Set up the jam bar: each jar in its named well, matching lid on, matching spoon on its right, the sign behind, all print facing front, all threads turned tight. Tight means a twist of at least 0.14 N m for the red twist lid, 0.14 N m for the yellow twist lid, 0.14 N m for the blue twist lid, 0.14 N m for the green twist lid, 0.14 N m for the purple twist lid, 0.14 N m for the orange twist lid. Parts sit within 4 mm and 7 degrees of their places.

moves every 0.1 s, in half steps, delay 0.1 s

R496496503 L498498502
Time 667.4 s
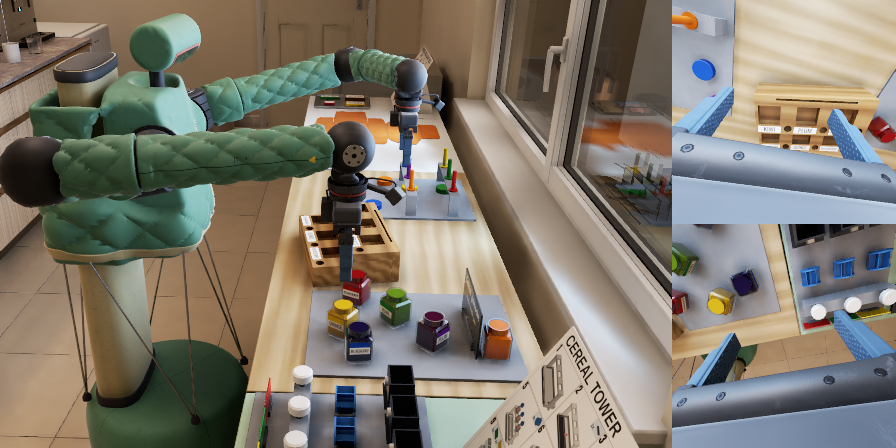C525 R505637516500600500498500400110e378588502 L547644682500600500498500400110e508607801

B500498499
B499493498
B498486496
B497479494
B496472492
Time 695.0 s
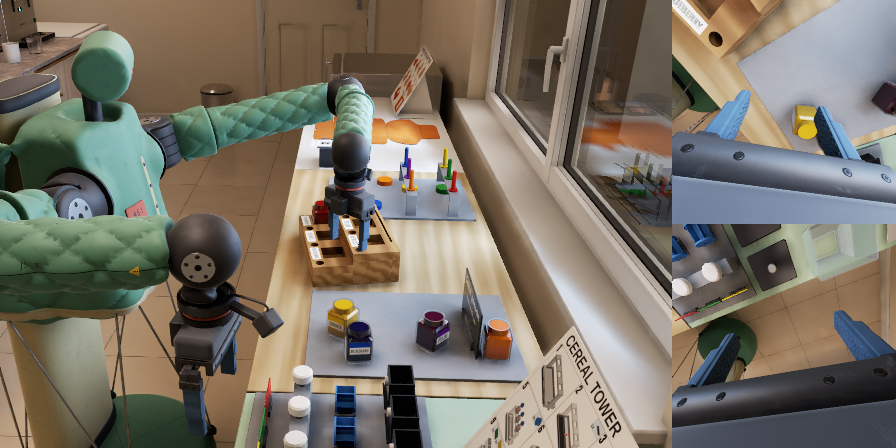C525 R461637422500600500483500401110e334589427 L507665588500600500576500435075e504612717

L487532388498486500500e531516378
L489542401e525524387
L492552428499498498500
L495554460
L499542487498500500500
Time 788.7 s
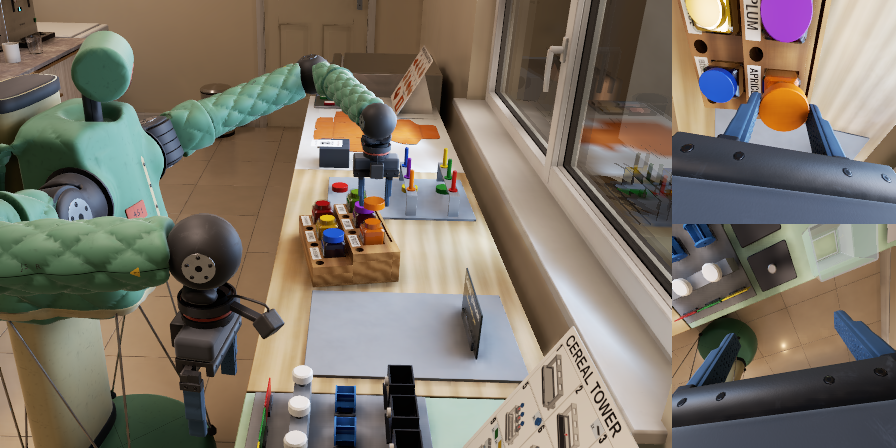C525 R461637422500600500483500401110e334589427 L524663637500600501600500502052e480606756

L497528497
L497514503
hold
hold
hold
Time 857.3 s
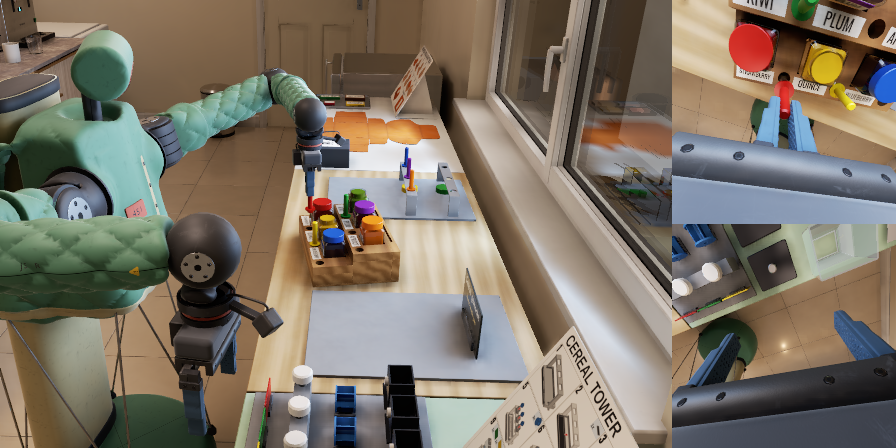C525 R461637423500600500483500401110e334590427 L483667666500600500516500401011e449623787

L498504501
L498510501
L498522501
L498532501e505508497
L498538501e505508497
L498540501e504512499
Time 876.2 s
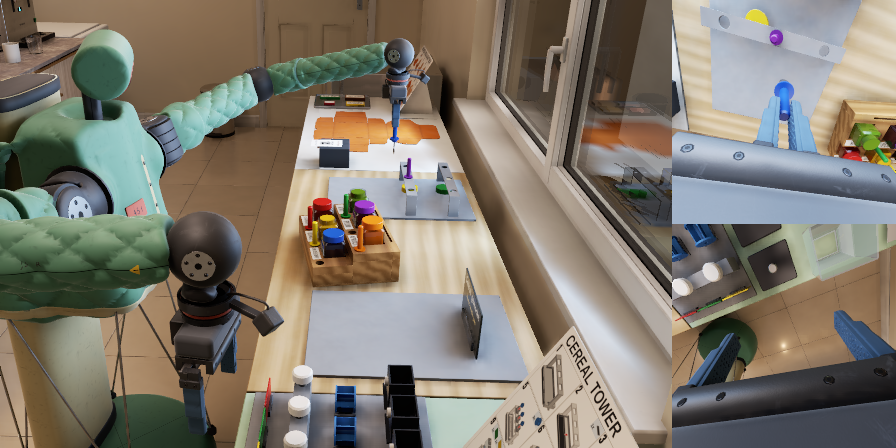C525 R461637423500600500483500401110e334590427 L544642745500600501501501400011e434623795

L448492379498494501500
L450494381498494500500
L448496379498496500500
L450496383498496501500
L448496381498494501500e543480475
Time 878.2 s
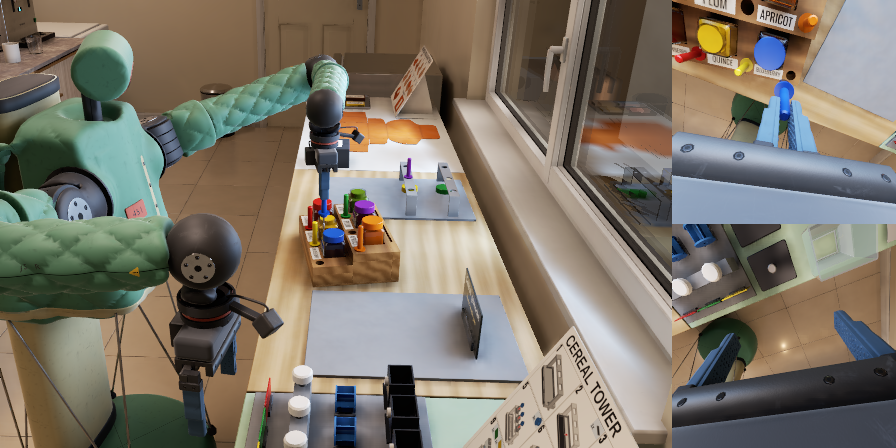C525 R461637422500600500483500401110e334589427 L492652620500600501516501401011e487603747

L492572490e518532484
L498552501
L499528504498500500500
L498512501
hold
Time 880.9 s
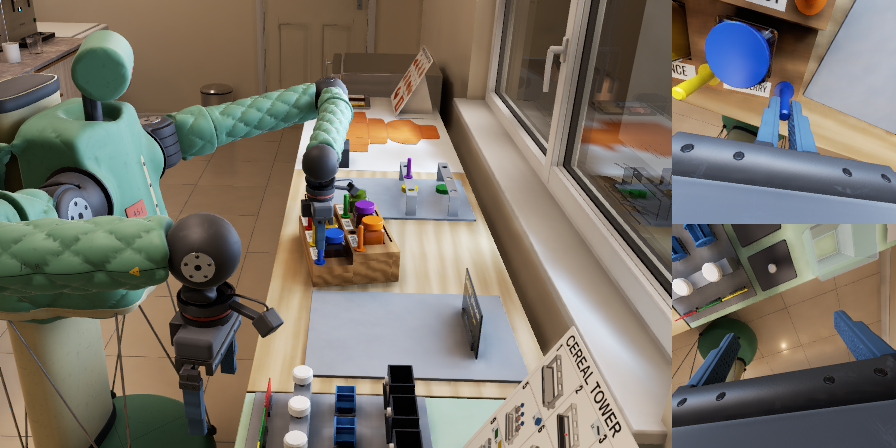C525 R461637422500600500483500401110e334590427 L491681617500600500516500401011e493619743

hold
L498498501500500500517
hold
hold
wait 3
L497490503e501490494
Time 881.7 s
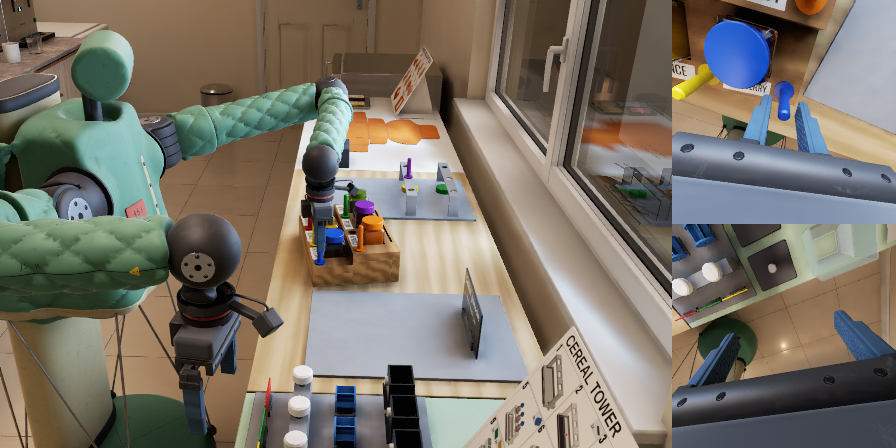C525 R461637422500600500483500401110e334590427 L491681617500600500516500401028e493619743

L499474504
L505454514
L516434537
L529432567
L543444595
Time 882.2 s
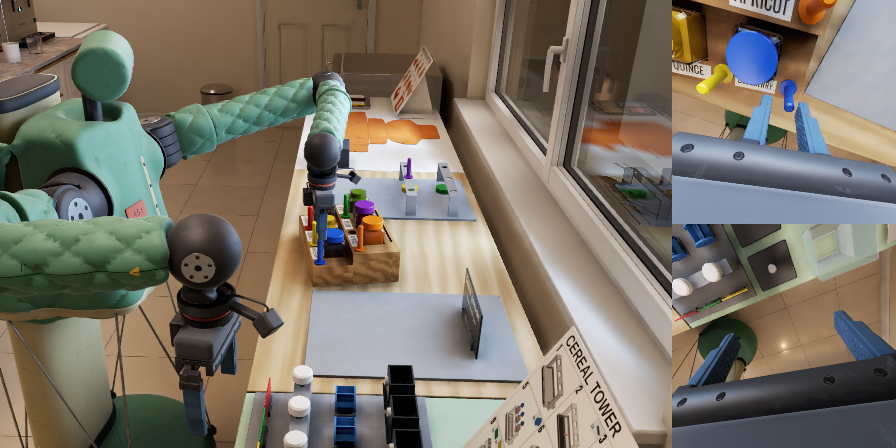C525 R461637422500600500483500401110e334590427 L493672620500600500516500401028e489614747

L553462613500502500508e433504585
L556474618500504500500e429508584
L556482618500506500500e431516574
L556488618500506498500e433522566
L557492616502506499500e439524558
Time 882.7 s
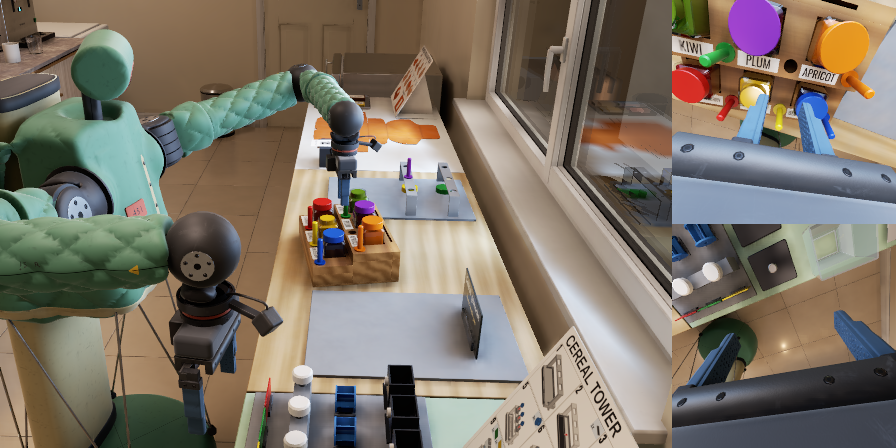C525 R461637423500600500483500401110e334590427 L507663649499600499513499401036e470616770

L556496618502506500500e441520552
L554496618500506500500
L556494618500506498500
L557496616
L555496616502504500500
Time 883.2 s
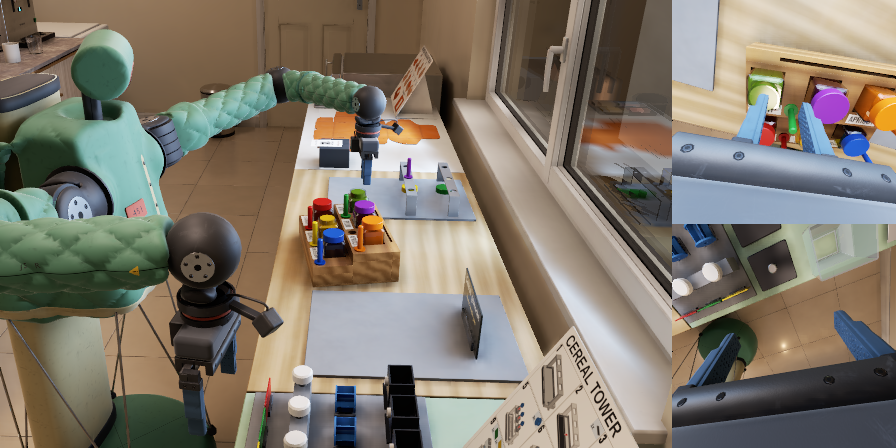C525 R461637423500600500483500401110e334590427 L523661682500600499508499400036e451621785

L555496616502506500500e466506521
L558496619500506498500e472502516
L556492618500506498500
L556494620500506498500
L555496616502506499500
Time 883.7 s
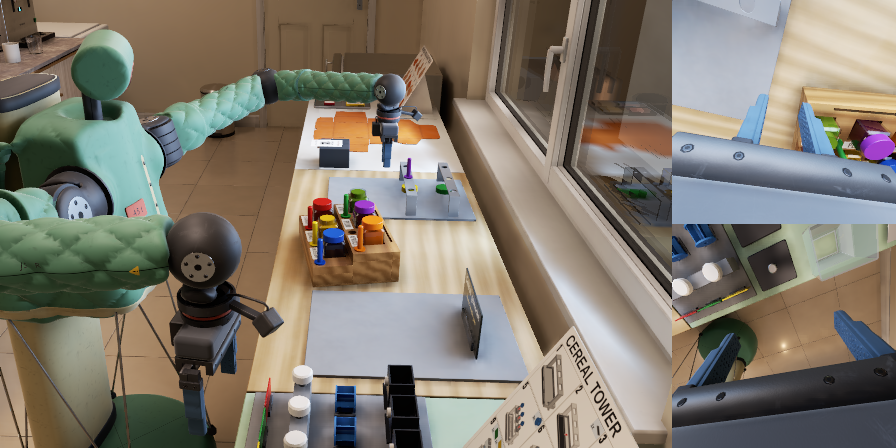C525 R461637423500600500483500401110e334590427 L538660714499600499502499400036e441624792

L557494616502506499500
L557496614e505496497
L556498612
L547506595
L534520572
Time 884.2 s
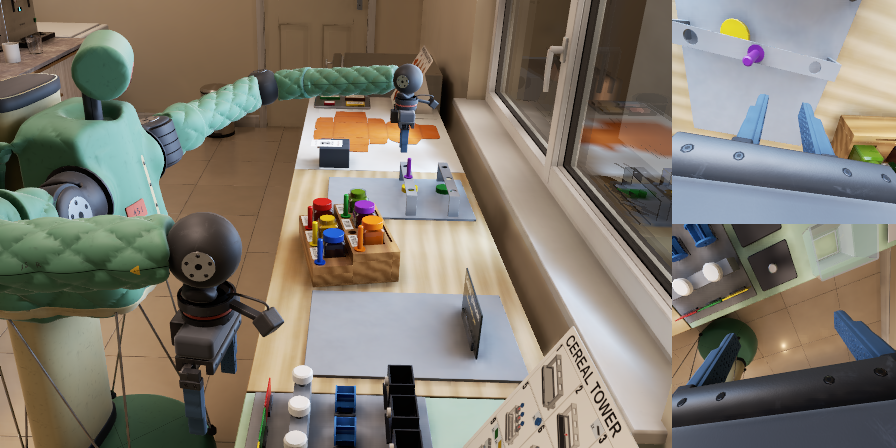C525 R461637423500600500483500401110e334590427 L554660745500600500499500400036e439625793

L520528544
L508528516
L501518502
L499506498500502500500
hold
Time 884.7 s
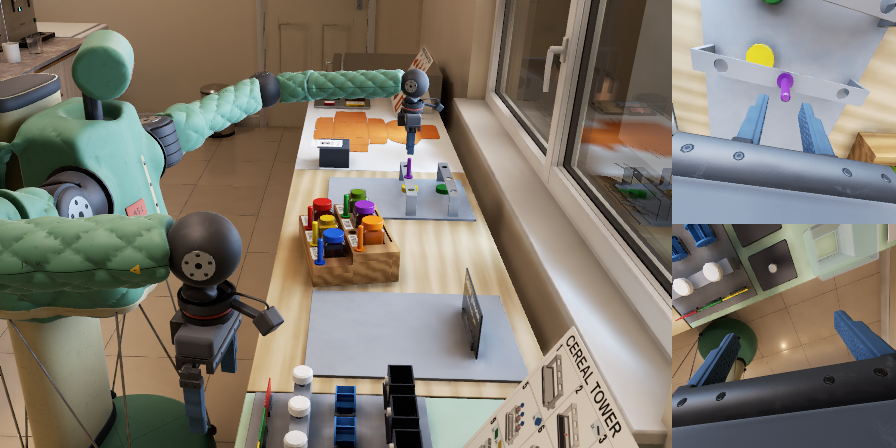C525 R461637423500600500483500401110e334590427 L559667756500600500499500400036e439627793

hold
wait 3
L499496498
hold
hold
hold
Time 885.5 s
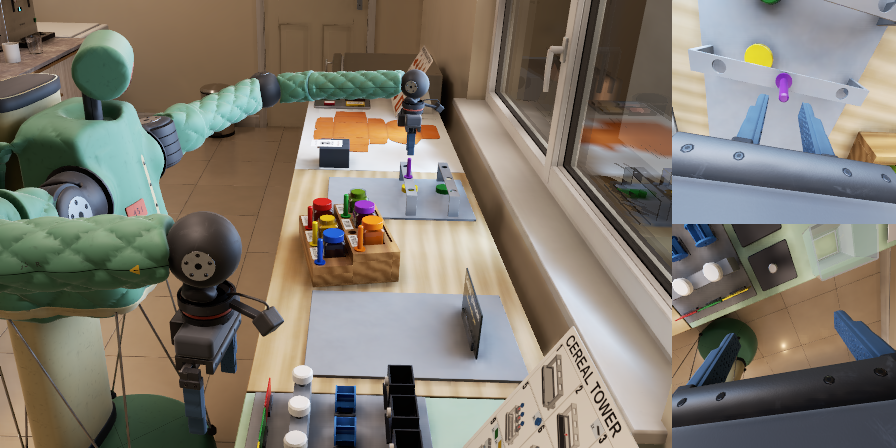C525 R461637423500600500483500401110e334590427 L559667756500600500498500400036e439627793

L498508500
L498520500
L498532501
L498538501
L498534500
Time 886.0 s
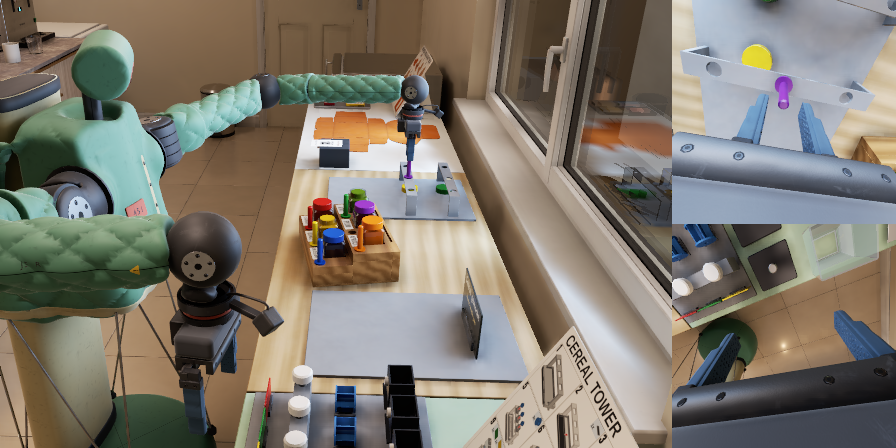C525 R461637423500600500483500401110e334590427 L559673756500600500498500400036e439628793

L498520500500498500464e507496496
L498506500
hold
hold
L498496501
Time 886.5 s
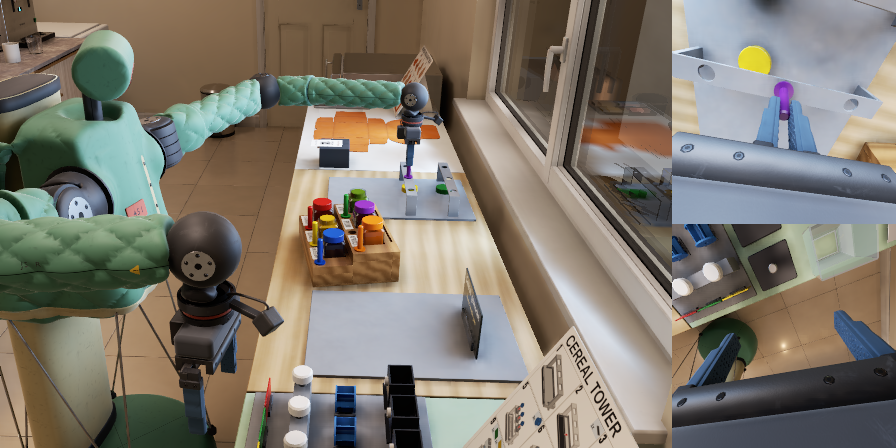C525 R461637423500600500483500401110e334590427 L559677756500600500499500400011e439628793

L498482501
L498462500
L498432500
L497406495
L486396472
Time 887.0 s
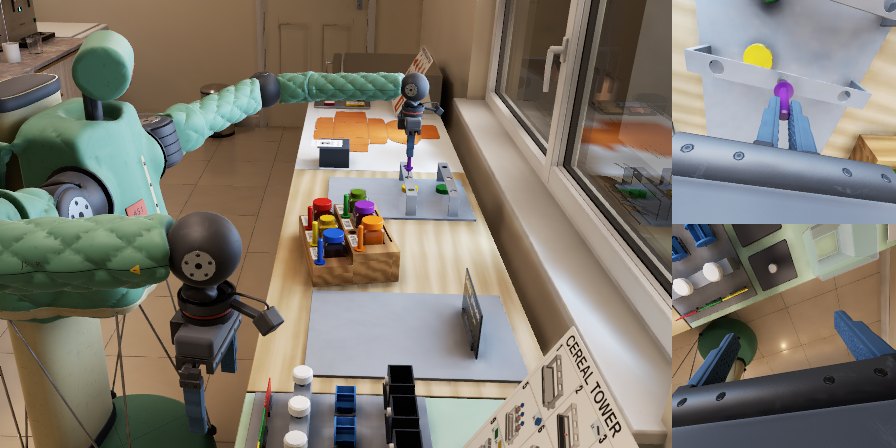C525 R461637423500600500483500401110e334590427 L559666756500600500499500400011e439627793

L474404445
L463422415e517478490
L453438394500498500500e519478488
L449454385500494500500e519484488
L447468387498492501500e522488487
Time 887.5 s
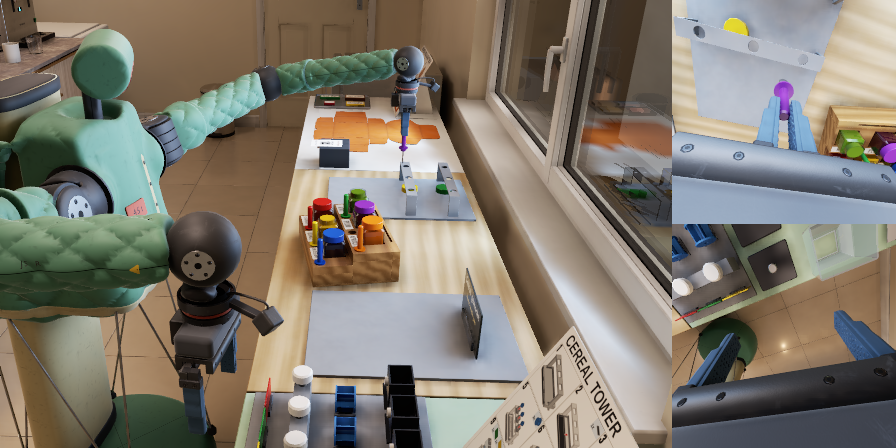C525 R461637423500600500483500401110e334589427 L551645735500600501500501400011e441622791

L446474382498492501500e526486484
L448480383500492500500e531486481
L447482378500492500500e539482474
L446486380498492501500e542480471
L446488382498494501500e544482469
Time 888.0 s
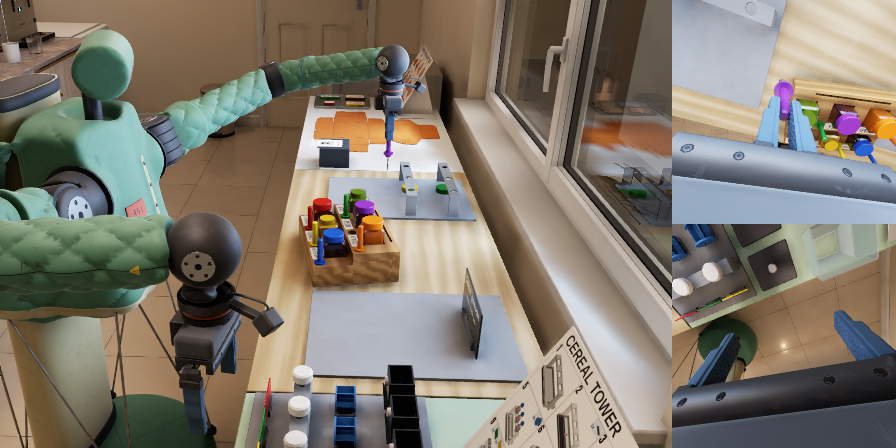C525 R461637423500600500483500401110e334590427 L536639703500600501508501400011e447618787

L446490380498494500500e550478463
L445494378498492500500e555478458
L446498380498492501500e559478452
L446508380500492502500e562476447
L446520380e565480441
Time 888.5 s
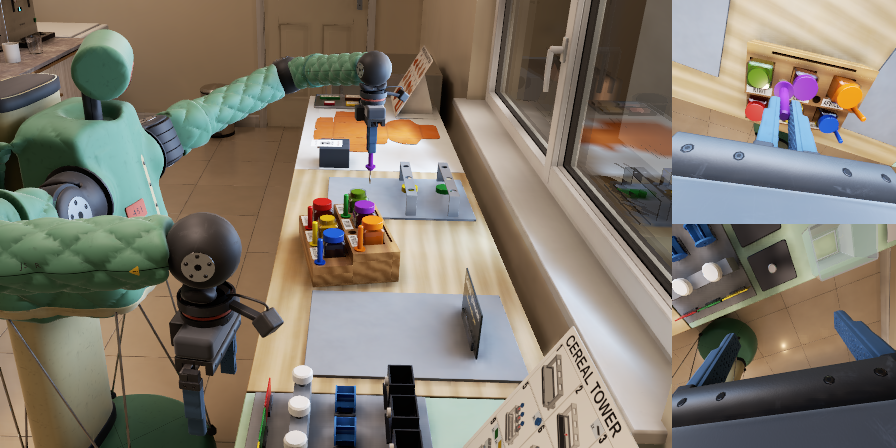C525 R461637422500600500483500401110e334590427 L522638670500600500514500401011e459612778

L450538391498498500500e561490442
L456558407e553500449
L474570445
L487572476
L495556497
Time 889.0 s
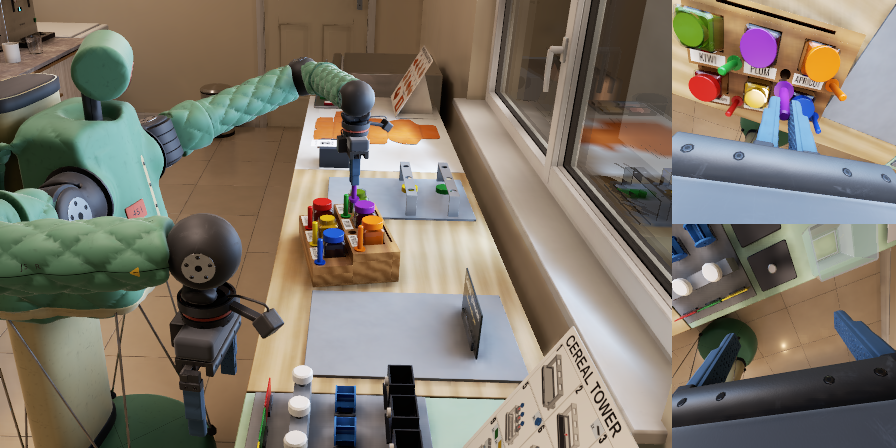C525 R461637422500600500483500401110e334589427 L512653646500600501516501401011e473610766

L498532501
L498514501
hold
hold
hold
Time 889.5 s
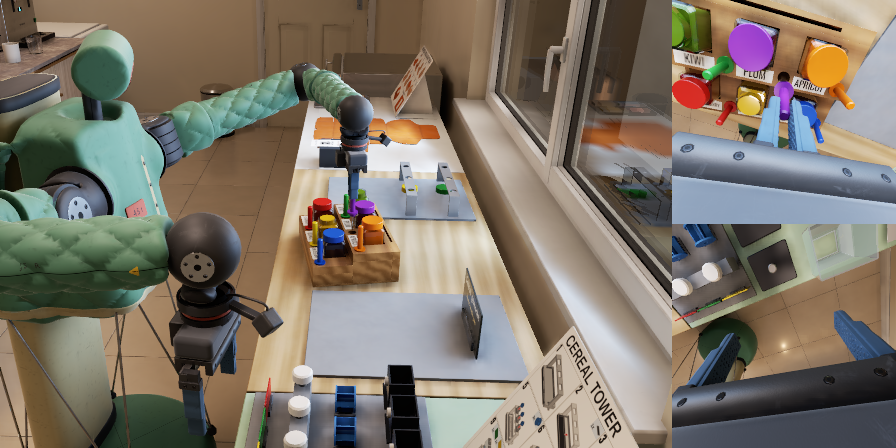C525 R461637422500600500483500401110e334590427 L511659646500600500516500401011e474613766

hold
hold
L499498504
L499498506
hold
hold
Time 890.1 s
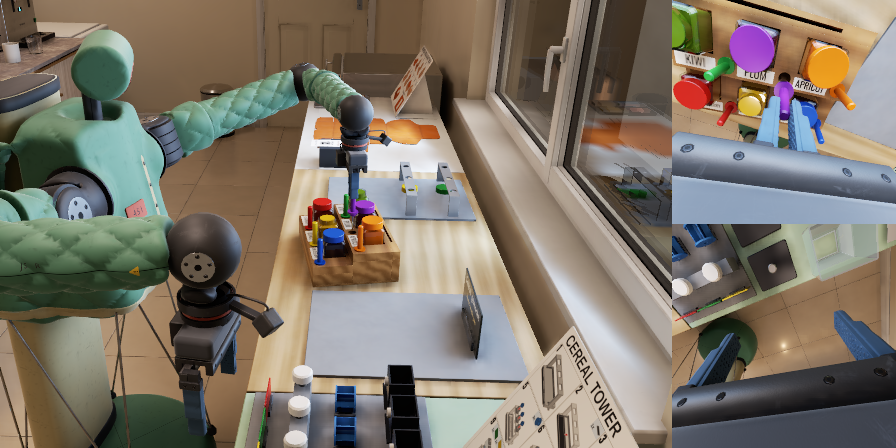C525 R461637422500600500483500401110e334590427 L511659646500600500516500401011e473614766

L500498502
hold
L500500502
L498506500
L498514500500498500500
L498526501
L500536502
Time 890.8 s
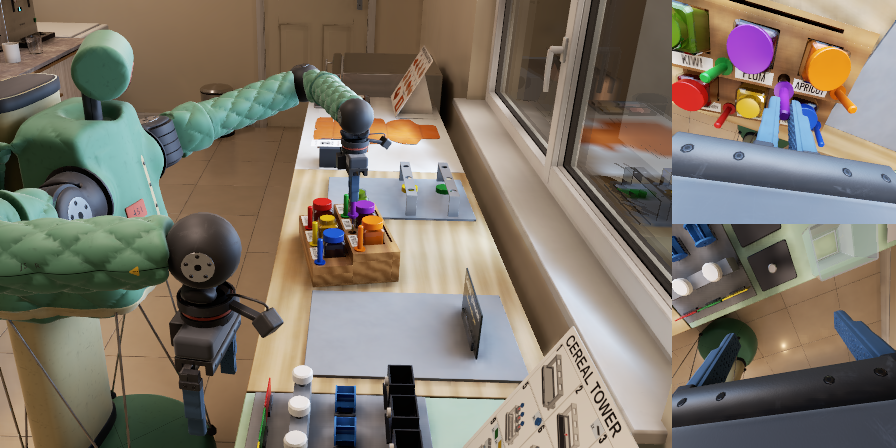C525 R461637422500600500483500401110e334590427 L512662646500600500517500401011e474614766

L500538502
L498538501e508514494
L497532503e505510495
L499522504e505508495
L500512502
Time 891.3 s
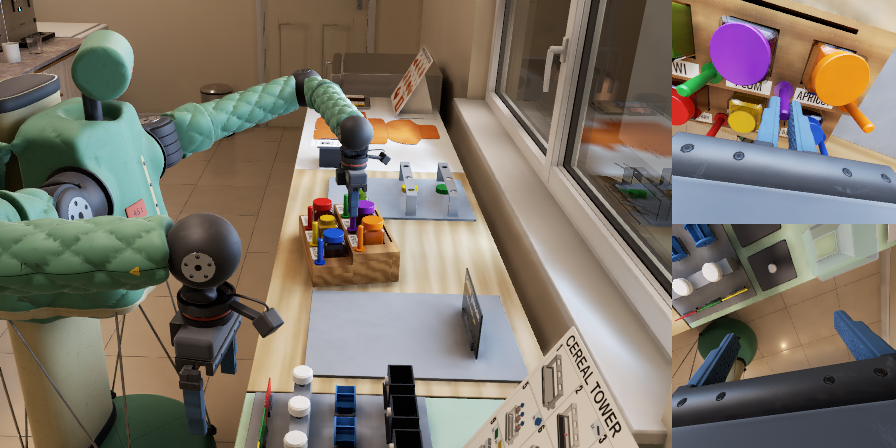C525 R461637423500600500483500401110e334590427 L512672646500600500517500401011e474618766

L498506501
hold
hold
L500498502
hold
hold
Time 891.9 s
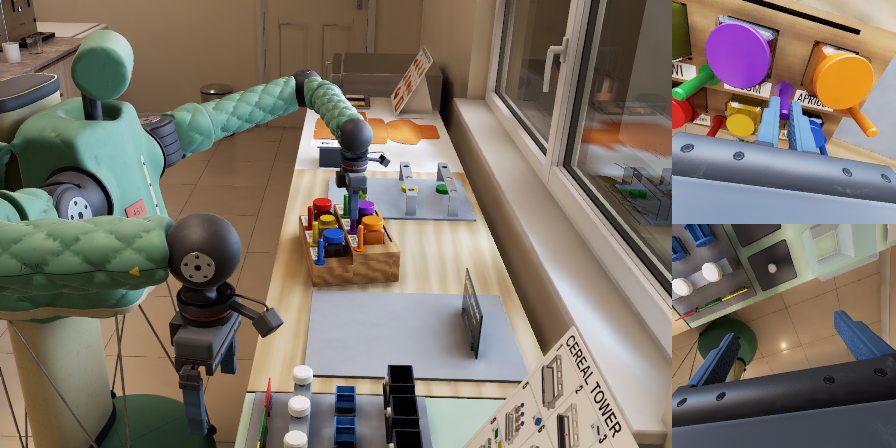C525 R461637423500600500483500401110e334590427 L512673646500600500517500401011e474619766

hold
L498498501500500500517
hold
hold
hold
L497492503
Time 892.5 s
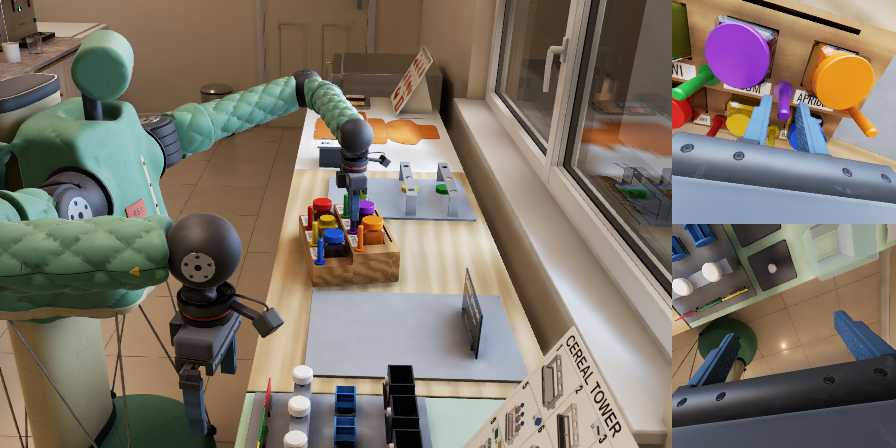C525 R461637422500600500483500401110e334590427 L512673646500600500517500401028e474619766

L497480503
L504466509
L514450528
L528446554
L542460584500502500500e461498536
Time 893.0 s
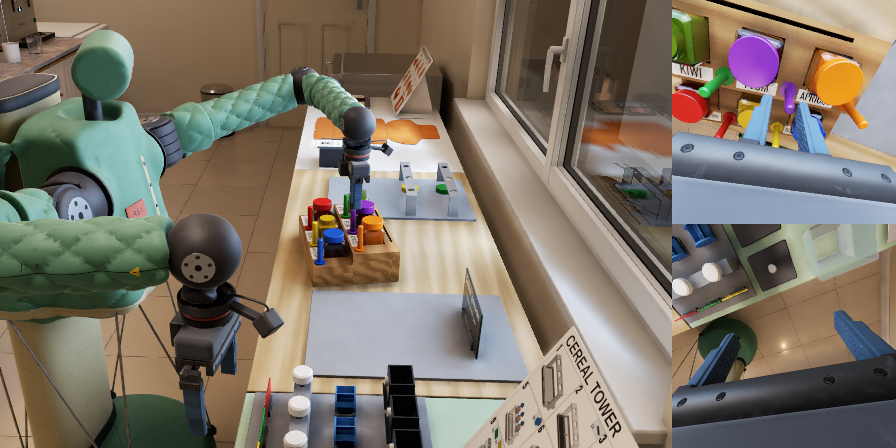C525 R461637422500600500483500401110e334590427 L514665650500600500517500401028e472617768

L555476606500504500540e453506542
L560492611500504500500e453512542
L562502613500504500500
L560506611501506496500
L561510609502506492500
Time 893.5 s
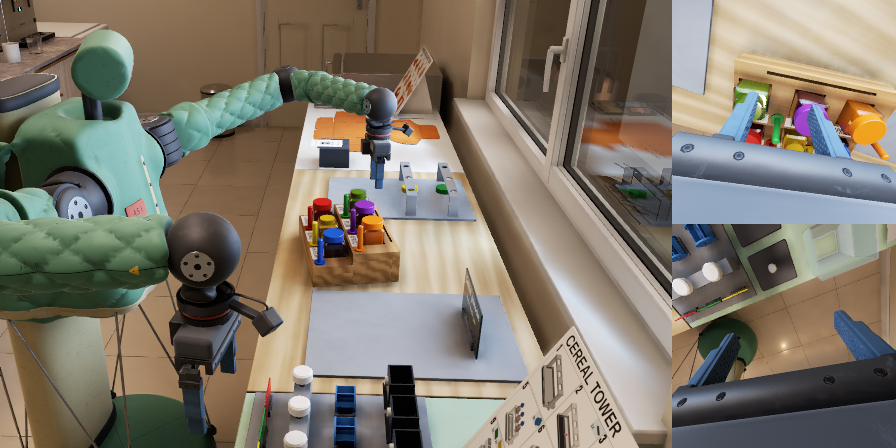C525 R461637423500600500483500401110e334590427 L530662678500600500513500401067e459619780

L561510609502506490500
L563510609501506488500e466508523
L562510611501506486500
L562510611501506486500
L563510607501506488500
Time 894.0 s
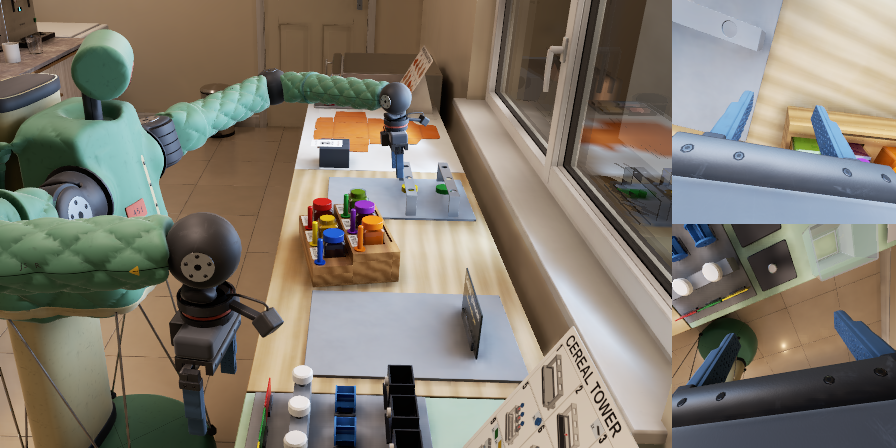C525 R461637423500600500483500401110e334590427 L547665708510600500507500400068e447624788

L564510610501506486500
L564512610501506486500e486510509
L561516607501506486500e493504504
L560520605501506486500e495508503
L560526605501506486500e498510501
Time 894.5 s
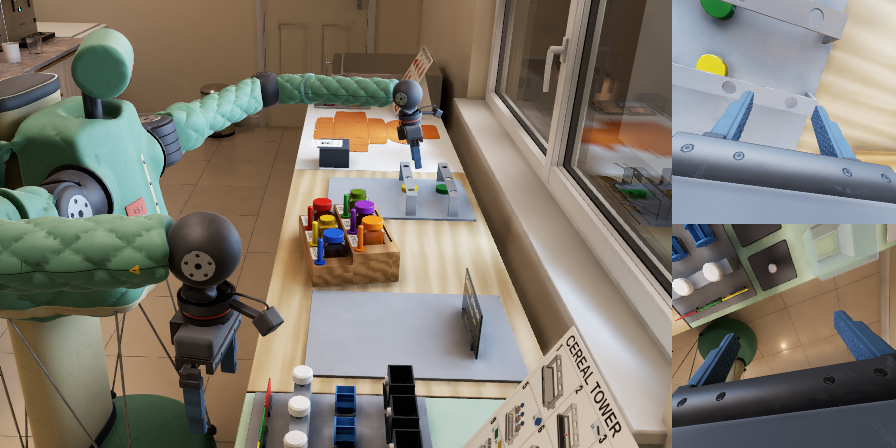C525 R461637423500600500483500401110e334589427 L564669738521598500501499400068e440627792

L562532603501504486500e507512497
L560540601501502486500e512508495
L553554589501502488500
L544562574501500488500
L528566546500500492500
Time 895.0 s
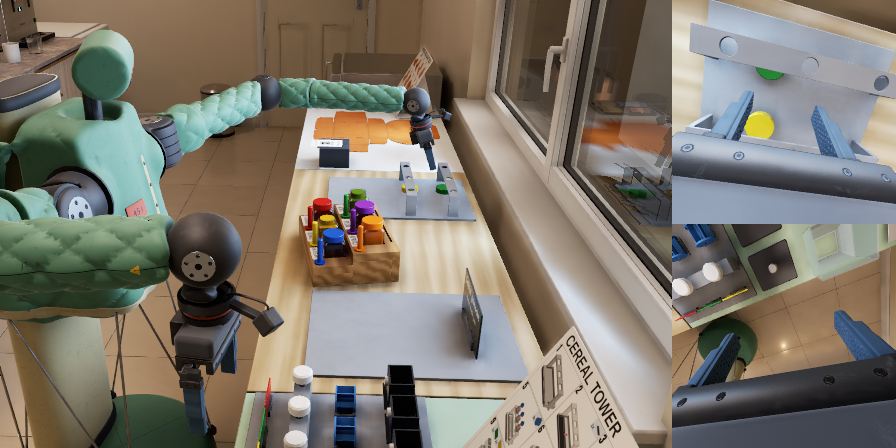C525 R461637423500600500483500401110e334590427 L580682764531595499498500400068e439630793

L513558522
L505540505
L500522498
hold
hold
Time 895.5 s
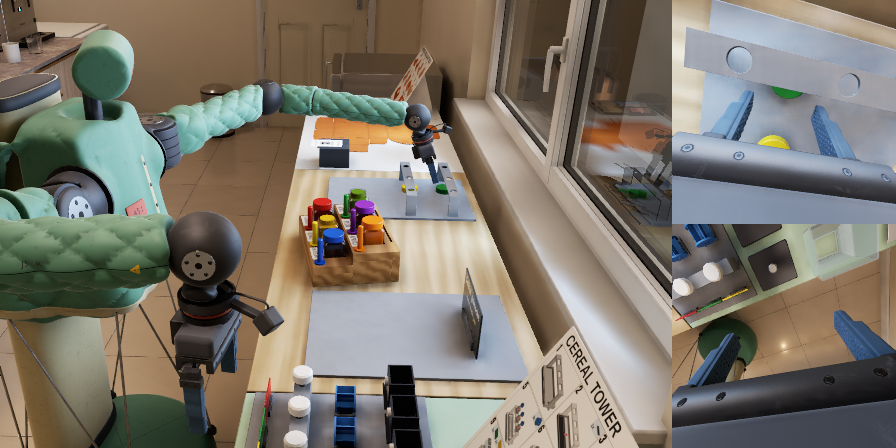C525 R461637423500600500483500401110e334590427 L583694769534594499498500400068e440633792

L499496498
hold
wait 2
L497496497
L497496495
hold
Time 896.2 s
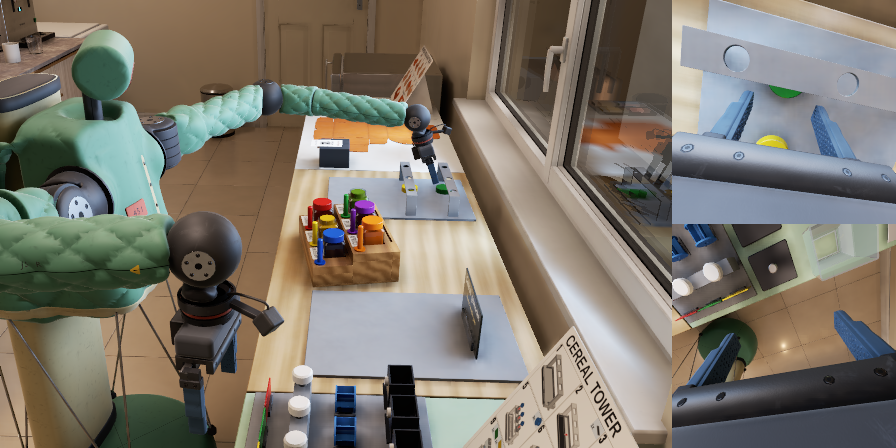C525 R461637423500600500483500401110e334590427 L583694769534594499498500400068e440633792

hold
hold
L502498500
L506502499500500498500
L513510499
L516518500
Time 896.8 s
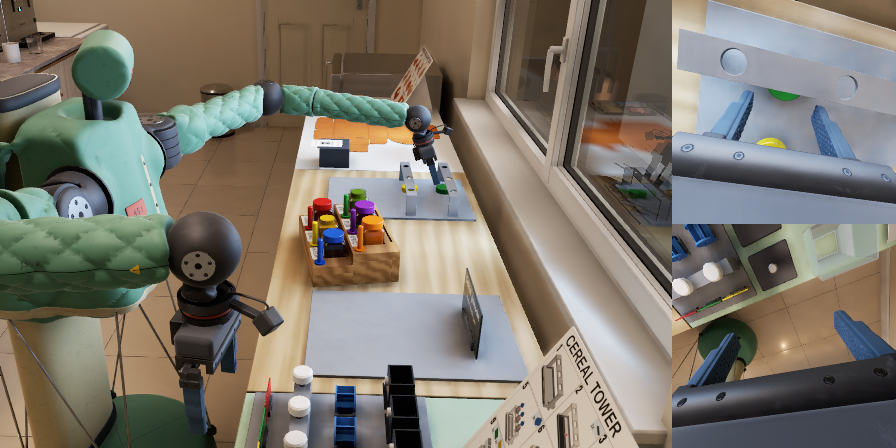C525 R461637423500600500483500401110e334590427 L584695768534594499498500400068e441633792

L518522500
L518524502
L516522502
L510518500
L504510499
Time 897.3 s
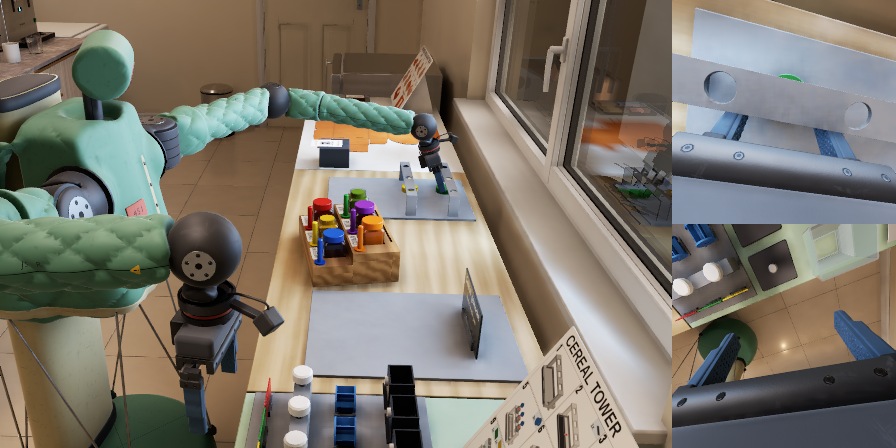C525 R461637423500600500483500401110e334590427 L590702769534594499498500400068e446635789

L502504500
L500500500
hold
L498496500500500500474
hold
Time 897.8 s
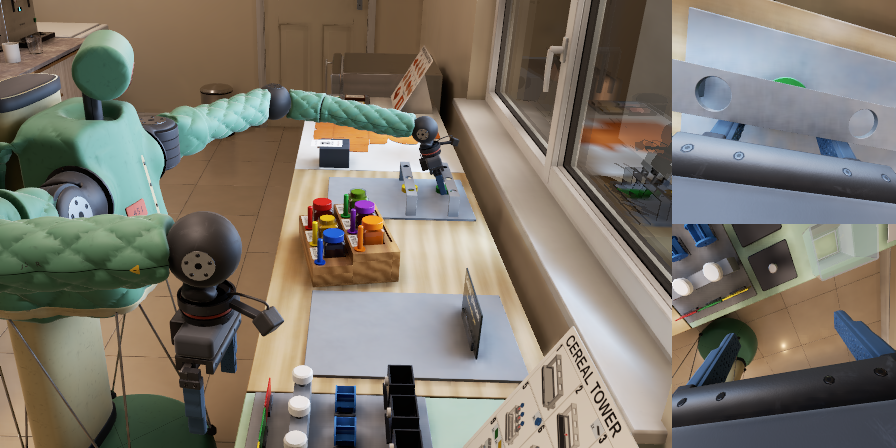C525 R461637423500600500483500401110e334590427 L590703769534594499498500400068e447636789

hold
hold
hold
L492494500e507494497
L484492500
L469494501
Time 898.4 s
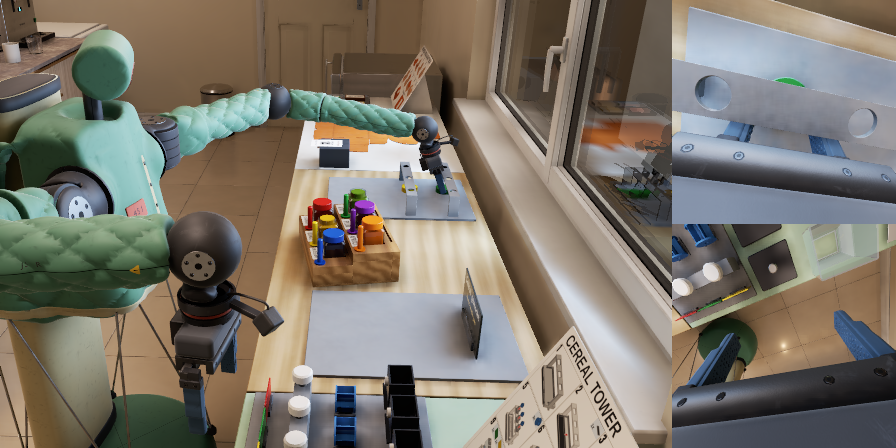C525 R461637423500600500483500401110e334590427 L590703768534594499498500400053e447635789

L457496500
L454496502
L459500501
L471502499
L484500500500500500513
